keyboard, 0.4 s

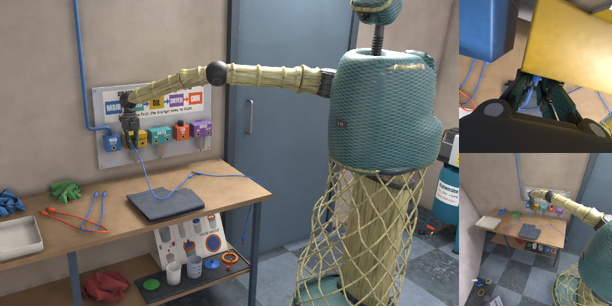R -472 763 2025, 4 100 -4, 86 -2 51, 16. Base. Camera 1774, 1 36 93, 100 -3 0

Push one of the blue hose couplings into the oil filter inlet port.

> w2 x15
